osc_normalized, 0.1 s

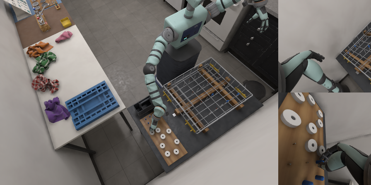R 511 -668 894, -24 -24 -94, 71 -71 -1, 4, tips 13 31 105, 20 47 105, 5 47 105. L 438 150 1366, 0 0 -100, -100 0 0, 81, tips 13 10 103, 18 -89 104, 3 -90 105. Base. Camera 773 -806 2101, -42 16 -89, 52 85 -10

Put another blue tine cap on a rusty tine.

[0.001, 0.008, 0.065, 0.000, 0.000, 0.000, 1.00, 0.000, 0.000, 0.000, 0.000, 0.000, 0.000, 0.000, 0.000, 0.000, 0.000, 0.000, 0.000, 0.000, 0.000, 0.000, -1.00, 0.000, 0.000, 0.000, 0.000, 0.000, 0.000, 0.000, 0.000, 0.000, 0.000, 0.000, 0.000]
